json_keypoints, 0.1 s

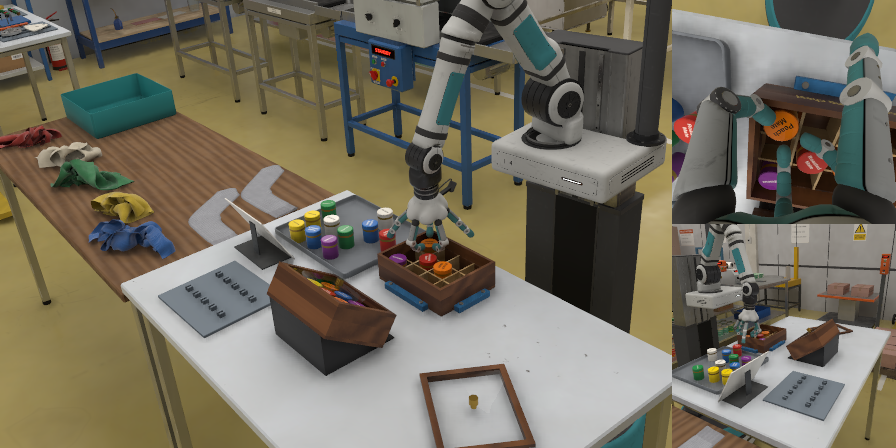R 391 -120 62, -9 -7 -99, 77 63 -12, 41, tips 0 -29 133, 101 -33 139, 16 23 133, -17 23 133, -100 -33 139. Base. Camera 1601 1038 1044, -55 -69 -48, -74 66 -10
{"arm": {"points": [401.6, -111.6, 180.7, 367.6, -139.5, 65.0, 414.4, -101.3, 58.0], "thumb": [0.0, -28.5, 132.5], "index": [101.1, -32.8, 139.1], "middle": [16.3, 23.1, 133.0], "ring": [-16.7, 22.9, 133.0], "little": [-100.0, -32.6, 139.2]}, "base": [0.0, 0.0, 0.000]}

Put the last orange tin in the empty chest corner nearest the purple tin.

{"arm": {"points": [402.0, -117.1, 198.1, 366.3, -144.9, 82.4, 416.2, -104.7, 75.3], "thumb": [0.0, -32.5, 133.5], "index": [101.3, -33.0, 139.3], "middle": [17.0, 23.9, 132.9], "ring": [-17.7, 23.9, 133.0], "little": [-100.5, -32.5, 138.5]}, "base": [-0.1, 0.1, 0.000]}
